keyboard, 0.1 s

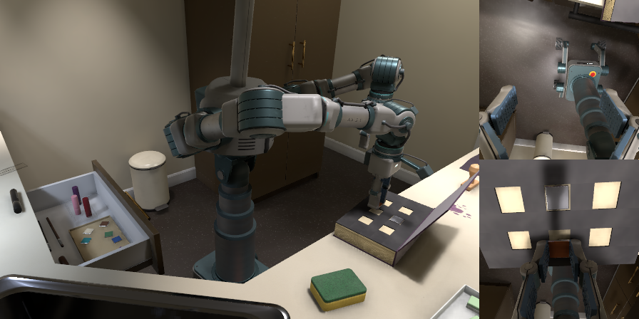R 349 509 764, 0 100 0, -71 0 -71, 25. L 396 450 982, -1 100 0, -70 0 -72, 96. Base. Camera 743, 0 46 89, 100 0 0

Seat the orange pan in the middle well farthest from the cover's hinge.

R> f3 s1 x9
